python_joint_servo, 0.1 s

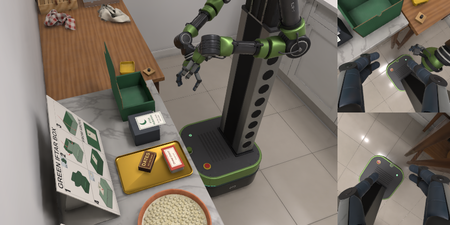R joints -29 -27 98 46 -71 56, 242 -38 808, 23 20 -95, 65 -76 0, 66, tips 0 -42 145, 12 41 147, -12 41 147. L joints -11 -31 130 49 -97 59, 290 62 997, 34 -31 -89, -64 -77 3, 61, tips 0 40 145, 12 -39 147, -12 -38 147. Torso joints 775. Base. Camera 753 1055 1837, -24 -65 -72, -94 35 0
right.servo_j([-0.501, -0.467, 1.715, 0.795, -1.244, 0.981])
right.gripper.move(0.066)
right.move_thumb(0.000, -0.042, 0.145)
right.move_index(0.012, 0.041, 0.147)
right.move_middle(-0.012, 0.041, 0.147)
left.servo_j([-0.193, -0.541, 2.272, 0.853, -1.685, 1.022])
left.gripper.move(0.061)
left.move_thumb(0.000, 0.040, 0.145)
left.move_index(0.012, -0.039, 0.147)
left.move_middle(-0.012, -0.038, 0.147)
torso.move(0.775)
base.move(0.000, 0.000, 0.000)

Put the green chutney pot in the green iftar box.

right.servo_j([-0.619, -0.437, 1.594, 0.811, -1.208, 0.918])
right.gripper.move(0.067)
left.servo_j([-0.192, -0.541, 2.272, 0.854, -1.686, 1.021])
left.gripper.move(0.062)
left.move_middle(-0.012, -0.039, 0.147)
